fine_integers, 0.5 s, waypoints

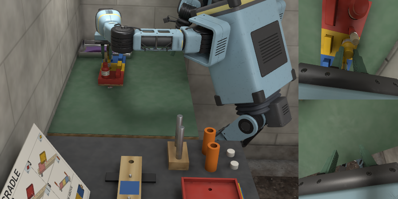R 299 140 141, 21 15 -97, 57 -82 0, 54. L 537 367 101, 1 0 -100, 72 69 1, 23. Base. Camera -816 1535 898, 58 -64 -50, -73 -68 3
29888,14003,14102,-29001,-9054,-3810,5438,53690,36729,10110,12365,28816,114,2323,0,0,0

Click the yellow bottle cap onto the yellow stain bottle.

30008,14071,14082,-29007,-9058,-3794,5438,53626,36778,9354,12436,28894,84,74,7,5,0
